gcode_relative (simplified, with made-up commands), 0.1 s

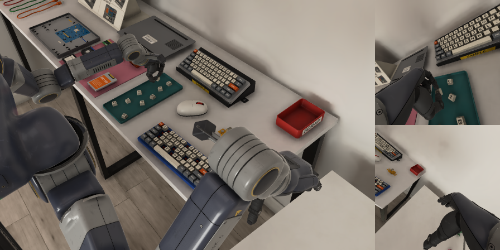R 334 -489 366, 0 0 -100, 100 0 0, 96, tips 15 -12 123, 21 106 124, 4 106 125, -13 107 122, -28 104 102. L 634 269 40, 0 0 -100, -92 -38 0, 3, tips 18 -33 106, 19 -58 108, 6 -44 63, -10 -41 57, -22 -41 51. Base. Camera -2 -676 920, 44 55 -71, 74 -67 -5

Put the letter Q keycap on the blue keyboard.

T2 G91 G1 X-6.4 Y-9.5 Z3.8 A0.1 B0.1 C-8.3 S0.0
